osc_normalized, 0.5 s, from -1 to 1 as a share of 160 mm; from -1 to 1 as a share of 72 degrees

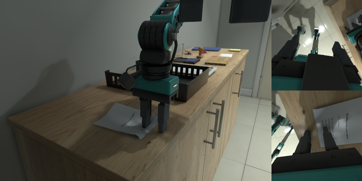R 404 -289 744, 1 -1 -100, 71 -71 2, 34. L 402 -76 993, 0 0 -100, 0 -100 0, 94. Camera 521 124 987, -17 -93 -34, -98 19 -3

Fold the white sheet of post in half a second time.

[-0.055, -0.041, 0.185, 0.004, 0.000, -0.001, 0.27, 0.000, 0.000, 0.000, 0.000, 0.000, 0.000, -1.00]
